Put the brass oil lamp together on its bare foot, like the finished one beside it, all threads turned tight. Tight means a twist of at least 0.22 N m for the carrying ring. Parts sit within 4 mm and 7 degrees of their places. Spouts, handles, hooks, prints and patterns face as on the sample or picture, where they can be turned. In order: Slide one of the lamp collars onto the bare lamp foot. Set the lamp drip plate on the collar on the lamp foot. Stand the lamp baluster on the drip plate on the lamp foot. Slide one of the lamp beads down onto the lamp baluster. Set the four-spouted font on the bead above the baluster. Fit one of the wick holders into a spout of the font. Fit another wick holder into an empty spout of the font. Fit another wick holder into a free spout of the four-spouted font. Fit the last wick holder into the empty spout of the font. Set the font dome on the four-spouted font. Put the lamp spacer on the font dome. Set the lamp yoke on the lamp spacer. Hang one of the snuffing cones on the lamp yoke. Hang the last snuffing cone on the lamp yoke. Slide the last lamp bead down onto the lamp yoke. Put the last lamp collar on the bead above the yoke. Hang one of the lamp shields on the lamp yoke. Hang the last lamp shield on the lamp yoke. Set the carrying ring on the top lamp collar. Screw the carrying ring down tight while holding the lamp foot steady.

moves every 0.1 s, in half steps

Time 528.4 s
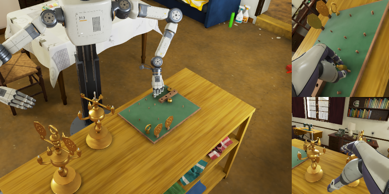C542 R366748511565572524570456443096t515488623i521606624m504606625r487607622l472604602e307738590 L528828621500600500489500599006t515468625i516438626m507456570r490460562l479460556e555722697

L496428496m500500497r500500497l500500498
L484418480
L464418460t501491497m500500497r500499498l500500498
L446428442
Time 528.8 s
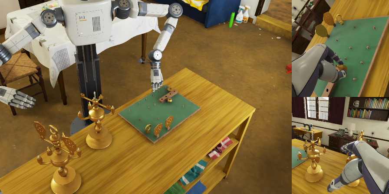C542 R366748511565572524570456443096t515488623i521606624m504606625r487607622l472604602e307738590 L524812616500600499489501599006t515468625i516438626m507456566r490459559l479460553e555717700

L437434433
L435440430m500500499r500499498l500499499e507508432
L435440428e507504420
L435442430
